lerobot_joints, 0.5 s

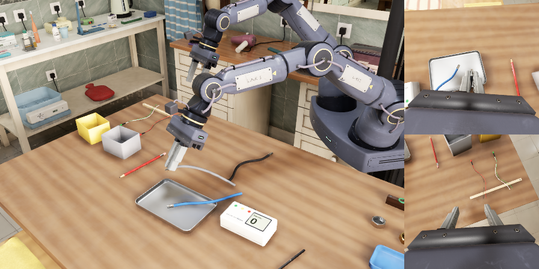R joints -4 42 25 66 -38 58 8, 650 -71 149, 41 19 -89, 41 -91 0, 60. L joints -8 60 -39 37 4 52 18, 767 348 98, 50 25 -83, 46 -89 0, 7. Torso joints 466. Camera 781 1156 668, -10 -85 -51, -99 14 -3
{"right_j1.pos": -4.2, "right_j2.pos": 42.5, "right_j3.pos": 24.8, "right_j4.pos": 65.8, "right_j5.pos": -38.3, "right_j6.pos": 58.2, "right_j7.pos": 7.5, "right_grip.pos": 55, "left_j1.pos": -8.2, "left_j2.pos": 59.9, "left_j3.pos": -39.1, "left_j4.pos": 36.7, "left_j5.pos": 3.9, "left_j6.pos": 52.1, "left_j7.pos": 17.7, "left_grip.pos": 6, "t1.pos": 466.3}

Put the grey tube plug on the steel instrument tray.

{"right_j1.pos": -4.2, "right_j2.pos": 42.5, "right_j3.pos": 24.8, "right_j4.pos": 65.8, "right_j5.pos": -38.3, "right_j6.pos": 58.2, "right_j7.pos": 7.5, "right_grip.pos": 55, "left_j1.pos": -1.3, "left_j2.pos": 70.2, "left_j3.pos": -37.3, "left_j4.pos": 26.8, "left_j5.pos": 4.9, "left_j6.pos": 49.4, "left_j7.pos": 18.5, "left_grip.pos": 0, "t1.pos": 466.3}
